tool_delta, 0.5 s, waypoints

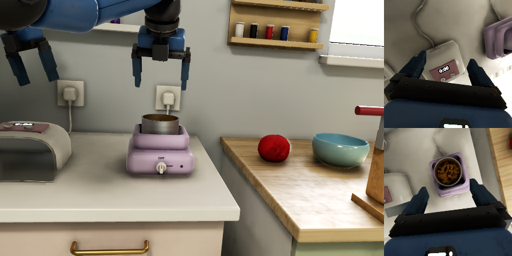R -66 74 776, -1 89 46, 100 0 2, 94. L -389 97 869, 27 95 12, 90 -21 -39, 94. Camera 295, 2 22 97, 100 -7 0

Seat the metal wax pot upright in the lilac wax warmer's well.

done
